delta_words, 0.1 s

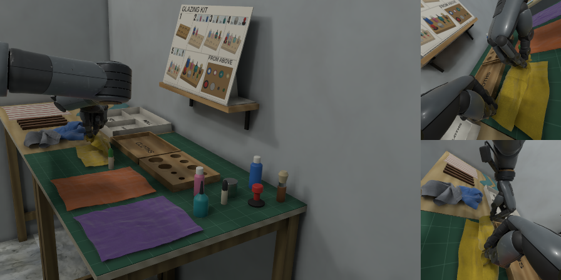R -404 433 1314, 0 100 3, 4 -3 100, 0, tips 15 38 123, 24 52 125, 6 49 124, -14 43 57. L -420 452 1447, 3 100 -1, -98 3 20, 0, tips 16 -45 123, 24 -51 125, 6 -46 123, -14 -43 56. Base. Camera 531, 1 32 95, 100 -5 0

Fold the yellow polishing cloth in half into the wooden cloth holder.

R right 14 up 20 away 1 cw 1t507537481i498478489m500481488r500500500 L right 4 up 18 ccw 3t508462478i498523489m500517489r500501500 B500500500
